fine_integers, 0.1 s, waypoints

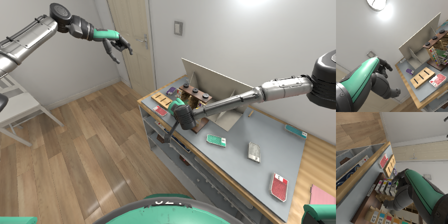R 480 -66 118, 44 -47 -76, 73 69 0, 38, tips 15 10 124, 15 83 126, 6 43 74, -10 40 66, -22 39 60. L 649 206 335, 19 -28 -94, -53 78 -34, 38, tips 15 -10 124, 15 -83 125, 6 -44 74, -10 -40 66, -22 -39 59. Base. Head 0 45. Camera 99 0 546, 68 0 -74, 0 -100 0
47985,-6625,11789,9823,22713,-3535,3814,1473,1001,12440,1466,8295,12553,645,4337,7396,-982,4029,6614,-2151,3911,5960,64868,20643,33460,-8796,28670,-5040,3842,1467,-1005,12432,1537,-8321,12530,624,-4373,7386,-975,-3998,6610,-2152,-3942,5935,0,0,0,6,7853

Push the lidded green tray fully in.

49190,-7976,12109,9933,22610,-3555,3839,1468,1014,12441,1471,8276,12553,647,4355,7373,-994,4066,6543,-2096,3914,5894,64853,20722,33469,-8753,28644,-5060,3739,1383,-976,12431,1538,-8300,12528,626,-4379,7376,-977,-4002,6623,-2134,-3947,5932,-4,-5,0,-37,7850
